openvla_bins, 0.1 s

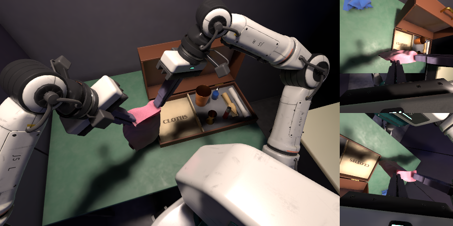R -31 -33 514, -46 61 65, -67 24 -70, 3. L -114 18 483, 29 22 93, 76 -64 -9, 3. Base. Camera 1584, -1 -53 -85

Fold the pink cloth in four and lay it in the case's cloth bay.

129 128 128 128 128 128 10 128 128 128 128 128 128 12 128 128 119
